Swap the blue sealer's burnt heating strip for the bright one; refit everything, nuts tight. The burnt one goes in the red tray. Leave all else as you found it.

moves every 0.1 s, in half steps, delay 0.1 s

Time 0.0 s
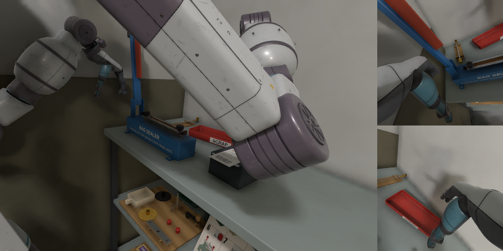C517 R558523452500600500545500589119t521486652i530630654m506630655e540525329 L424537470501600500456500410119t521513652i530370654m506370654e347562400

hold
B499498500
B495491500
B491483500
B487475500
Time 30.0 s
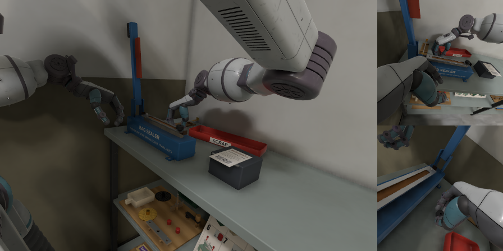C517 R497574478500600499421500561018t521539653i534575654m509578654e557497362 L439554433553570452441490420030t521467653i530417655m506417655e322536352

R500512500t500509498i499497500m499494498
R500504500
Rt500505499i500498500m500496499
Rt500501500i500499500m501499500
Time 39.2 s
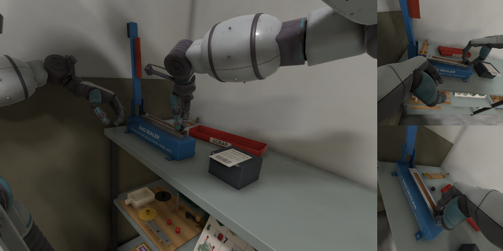C517 R499553430501600500519500598018t522538653i533575654m508579655e581472333 L439554433553570452441489420030t521467653i530417655m506417655e322536352

Rt500501499i500502500m500501500
Rt500501499i500502500m500502500
Rt500497499i500506500m500505500
Rt500494500i500507501m500505500
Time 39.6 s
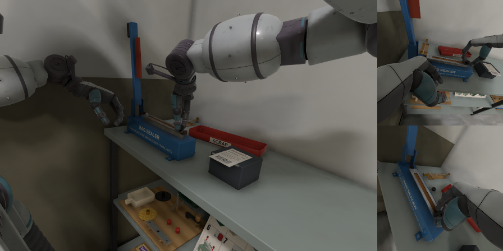C517 R499553431500600500520500598022t522536653i533576654m508581654e581472333 L438554433553570452441489420030t521467653i530417655m506417655e322536352

Rt500494500i501507501m501503500
hold
R500498500t500499500
R502494503i500501500
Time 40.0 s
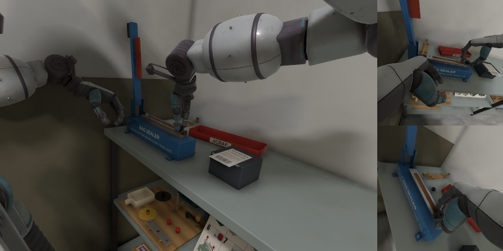C517 R499553431500600500520500598034t522530653i534584655m509585654e581472333 L438554433553570452441489420030t521467653i530417655m506417655e322536352

R507492510
R512494519i500501500e500486507
R517496520500508500500e499492508
R529498518500524500500t499502500e496504508
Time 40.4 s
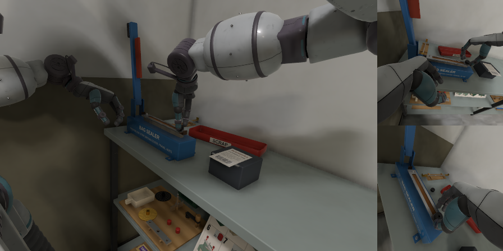C517 R501551433500600500520500598038t523527653i534585655m509585654e581470334 L438554433553570452441489420030t521467653i530417655m506417655e322536352

R532500519500536500500t498507500e494518512
R528500524502540499500t498511499e487522522
R516502528502540499500t499515499e481526534
R506502531502540499500t503518498e477528545
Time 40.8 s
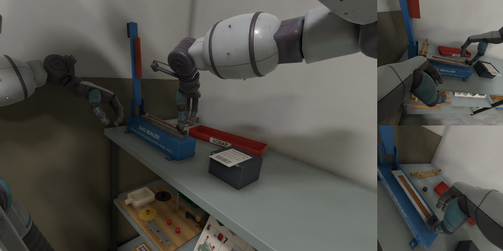C517 R506550436499600500545501589043t514522654i534585655m509585654e579474337 L439554432553570452441490420030t521467653i530417655m506417655e322536352

R491506524502542499500t508517498e471534552
R480506513500542497500t512512499
R473504500500538497500t513504500
R474502489500530497500t506498501
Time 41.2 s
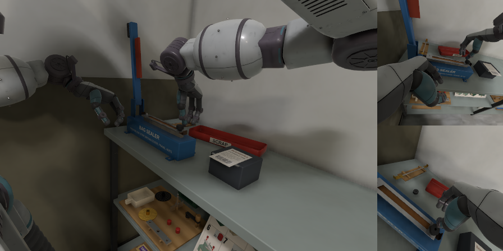C517 R504551440499600500565501576025t522539652i534585655m509585654e574480346 L439554433553570452441489420030t521467653i530417655m506417655e322536352

R483500480502520499500t500493501
R490500473t497492501
R498500471t496493501
R508502471t494492501e510494483
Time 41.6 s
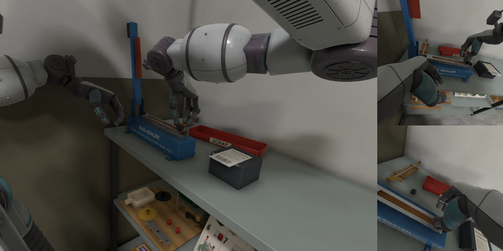C517 R501551436499600501574500567028t527536652i534585655m509585654e572483347 L438554433553570452441489420030t521467653i530417655m506417655e322536352

R518504477t493492501e514490479
R528504484t492494501
R532506493t491498500
R534506505t492502500
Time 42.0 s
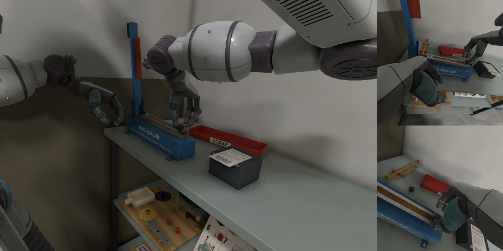C517 R504550432499600500574500567040t523525654i534585655m509585654e575482343 L438554433553570452441489420030t521467653i530417655m506417655e322536352

R526506518t495506499
R516504528t499508499
R503504530t504510499
R490504530t508511499e488498527
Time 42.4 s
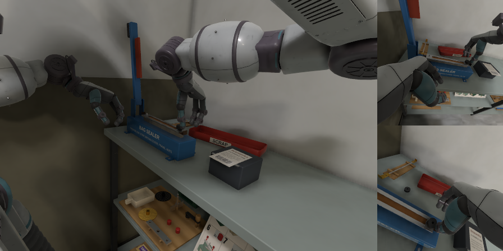C517 R508551435499600500574501568041t511524653i534585655m509585654e575481343 L439554433553570452441489420030t521467653i530417655m506417655e322536352

R479502526t512510500
R470502517t516506501
R465502507t518500502
R467504493t512495502
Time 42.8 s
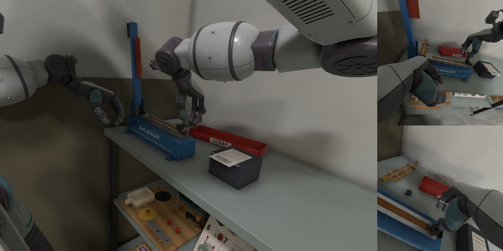C517 R505551439500600500573500568025t520540651i534585655m509585654e573482348 L439554433553570452441489420030t521467653i530417655m506417655e322536352

R477502480t507492502
R490500473t499494501
R502500473t495496500
R512502476t493497500e513492480
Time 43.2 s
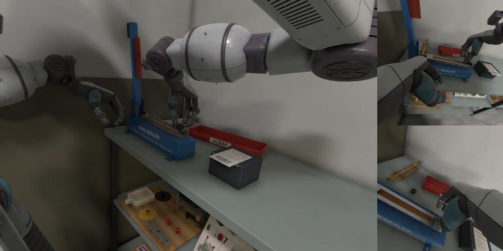C517 R501551435500600500574500568032t528533653i534585655m509585654e573483347 L438554433553570452441490420030t521467653i530417655m506417655e322536352

R521502482t492498500
R529502488t491500500
R532504499t490503499
R533504510t492507499
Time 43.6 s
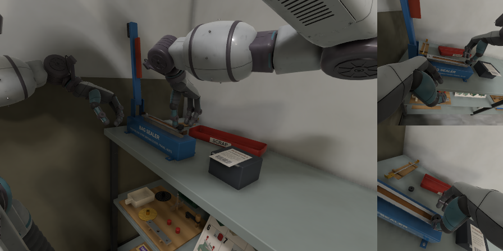C517 R504550432499600500574500568041t523524654i534585655m509585654e575482342 L438554433553570452441490420030t521467653i530417655m506417655e322536352

R527504522t495510498
R513504530t500512499
R503504528t505511499
R499502518t508509500
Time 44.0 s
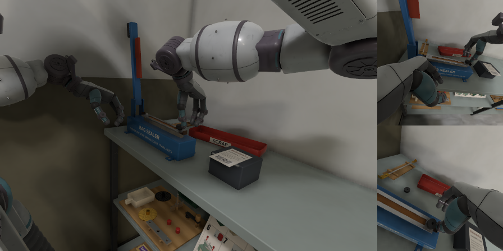C517 R508550436499600500574501568035t511530652i534585655m509585654e575481343 L439554433553570452441489420030t521467653i530417655m506417655e322536352

Rt511505500
Rt512502501
Rt511498501
Rt509495501
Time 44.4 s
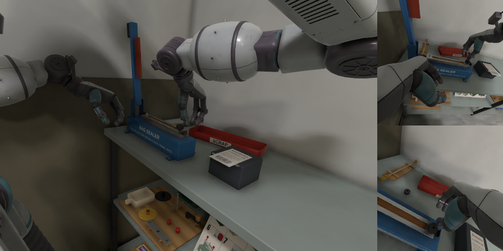C517 R509550437500600500574500568026t519539652i534585655m509585654e575481343 L439554433553570452441489420030t521467653i530417655m506417655e322536352

Rt507493501
Rt504492501
Rt502491502
Rt500490502
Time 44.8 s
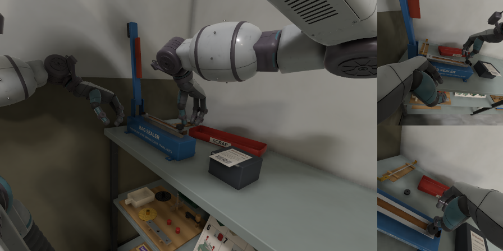C517 R509550437500600500574500568028t526537652i534585655m509585654e575481343 L439554433553570452441489420030t521467653i530417655m506417655e322536352

R492502503t499489502
R484504509t498488502e492498519
R476504511t498488502
R470502507t499486502
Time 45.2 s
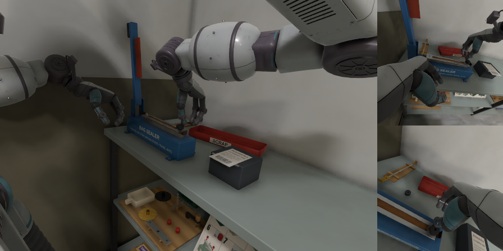C517 R507550439500600500574500567029t523536652i534585655m509585654e574480346 L439554433553570452441489420030t521467653i530417655m506417655e322536352

R468504497t499486502
R469504486t499485502
R478504474t497485502
R490500470t495491501
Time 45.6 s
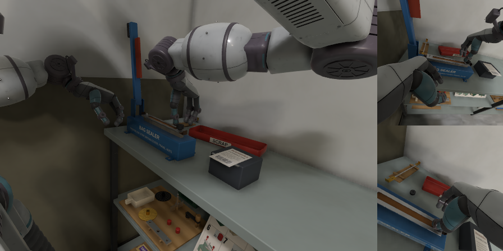C517 R501551437500600500574500567041t524523654i534585655m509585654e572483348 L438554433553570452441489420030t521467653i530417655m506417655e322536352

R504500472t497499500
R513500478t499508499e512492479
R521502484t500510499e513488478
R525500494
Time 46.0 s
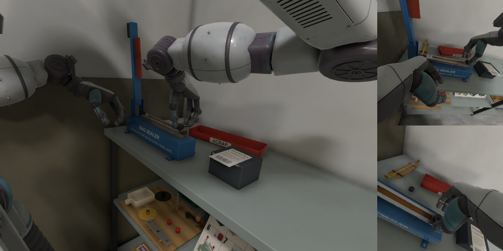C517 R503550432500600501574500568041t522523654i534585655m509585654e574482344 L439554433553570452441490420030t521467653i530417655m506417655e322536352

R528500504t500509499
R528500517t500511498
R522502526t501514498
R512502533t503517498
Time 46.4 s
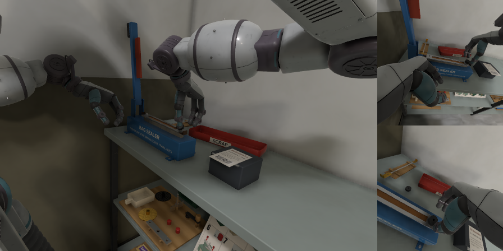C517 R507550433499600500573501568044t515521654i534585655m509585654e576481342 L438554432553570452441490420030t521467653i530417655m506417655e322536352

R499502536t508518498
R483504533t511515498e485502534
R470504523t513508499
R466504508t510501500
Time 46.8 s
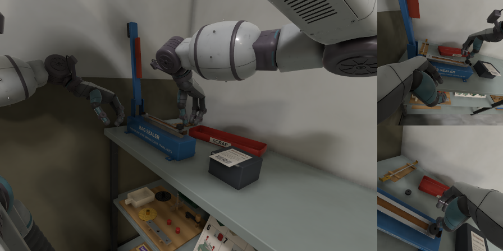C517 R506550439499600500573501568025t522540651i534585655m509585654e574481347 L439554433553570452441489420030t521467653i530417655m506417655e322536352

R472500493t501494502
R481500482t497491502
R489500476
R497502472t495492501
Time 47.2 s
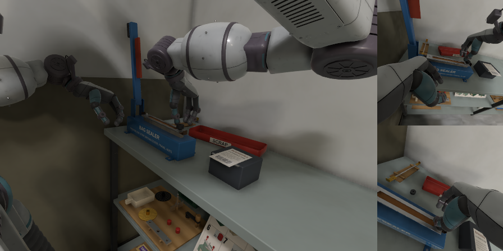C517 R501550436500600501574500568028t526536652i534585655m509585654e572483348 L438554433553570452441489420030t521467653i530417655m506417655e322536352

R507502472t494491501
R519502476t493492501e515490476
R530504483t492494501
R534504495t492499500
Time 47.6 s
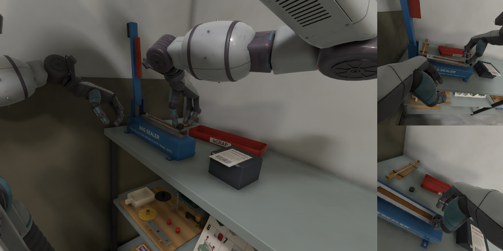C517 R503550432500600501574500568040t523525654i534585655m509585654e575482344 L438554433553570452441490420030t521467653i530417655m506417655e322536352

R535500504499504498500t494503500
R531490504499516498500t496506499
R516482501500528500500t500508499
R485482496500532500500t502508499e478516534
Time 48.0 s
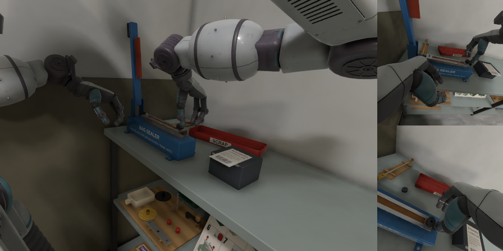C517 R509548432499600500580500560037t516528653i534585655m509585654e575482342 L439554433553570452441489420030t521467653i530417655m506417655e322536352

R460490493499534498500t504503500e466518558
R448498494500534497500t504501500e461510572
R454506495499528498500e465504564
R473504498499516498500e479498538
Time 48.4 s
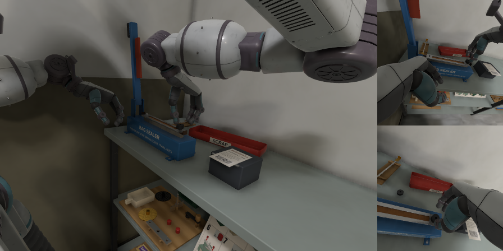C517 R500547431500600501591500541034t521531653i534585655m509585654e569484354 L438554433553570452441489420030t521467653i530417655m506417655e322536352

Re492498516
hold
hold
hold
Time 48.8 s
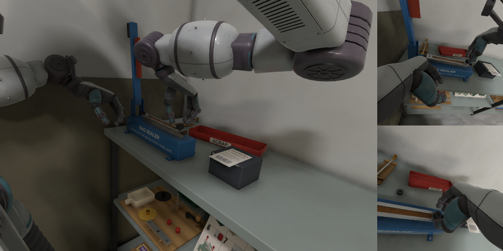C517 R499548431500600500592500538034t521531653i534585655m509585654e568484356 L439554433553570452441489420030t521467653i530417655m506417655e322536352

hold
hold
hold
R500508500e501492502
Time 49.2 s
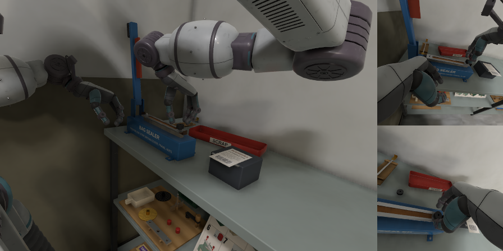C517 R499548431500600500592500539034t521531653i534585655m509585654e568484356 L438554433553570452441489420030t521467653i530417655m506417655e322536352

R500516500e501486504
R501522502e502482509
R500522500e502484509
R500514500e501490504
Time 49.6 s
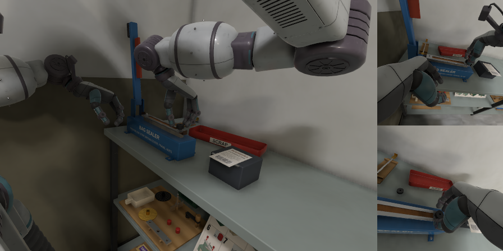C517 R499552431500600500592500539034t521531653i534585655m509585654e568481357 L438554433553570452441489420030t521467653i530417655m506417655e322536352

Re501494502
hold
Rt501501500i500498500m500498500
Rt501505500i500495500m500495500
